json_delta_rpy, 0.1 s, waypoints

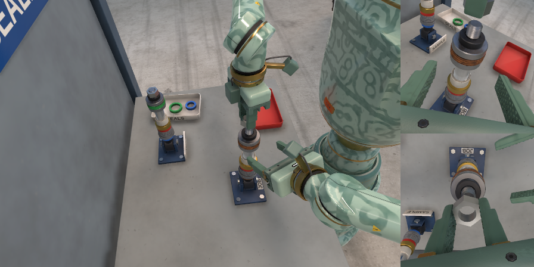R 443 121 1091, 0 1 -100, -18 98 1, 29. L 414 190 1031, 30 -86 -42, -95 -33 0, 74. Base. Camera 564 537 1562, -1 -65 -76, -98 15 -12

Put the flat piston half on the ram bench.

{"right": {"position": {"x": 43.2, "y": -31.0, "z": -5.8}, "rotation": {"roll": 0.0, "pitch": 0.2, "yaw": 0.1}, "grip": 0.00}, "left": {"position": {"x": 15.2, "y": -43.5, "z": 1.5}, "rotation": {"roll": 0.8, "pitch": -0.1, "yaw": -0.5}}, "base": {"forward": -0.1, "left": -0.2, "turn_left": 0.0}}
